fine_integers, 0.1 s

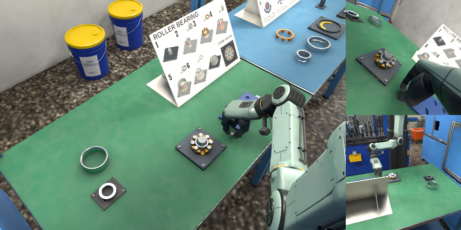R 429 -264 31, 0 0 -100, 97 23 0, 2, tips 19 40 149, 21 71 151, 8 52 89, -13 48 80. Camera 108 288 818, 50 -43 -76, -64 -77 1
42897,-26406,3147,-19460,-24650,-18,230,1948,4040,14895,2117,7118,15073,781,5242,8947,-1304,4828,7979

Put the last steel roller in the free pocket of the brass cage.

42895,-26417,3120,-19459,-24648,-17,0,1999,4628,14638,2218,6373,14810,781,5243,8648,-1304,4828,7679
